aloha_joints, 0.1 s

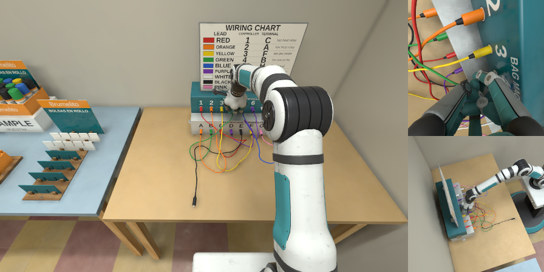R joints -4 37 75 -2 51 77, 762 46 979, 29 0 -96, 29 -95 9, 14, tips 0 25 105, 7 -9 147, 1 9 146, 4 -11 124, 24 9 79. Torso joints 608. Base. Head 0 45. Camera 23 187 1557, 71 0 -71, 0 -100 0
[-0.072, 0.638, 1.316, -0.027, 0.898, 1.347, 0.09, 0.000, 0.025, 0.105, 0.007, -0.009, 0.147, 0.001, 0.009, 0.146, 0.004, -0.011, 0.124, 0.024, 0.009, 0.079, 0.608, 0.000, 0.000, 0.000, 0.001, 0.785]

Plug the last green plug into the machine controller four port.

[-0.070, 0.650, 1.292, -0.027, 0.903, 1.345, 0.14, 0.000, 0.028, 0.099, 0.014, 0.001, 0.149, 0.009, 0.003, 0.146, 0.012, -0.017, 0.113, 0.021, 0.007, 0.092, 0.608, 0.000, 0.000, 0.000, 0.001, 0.785]
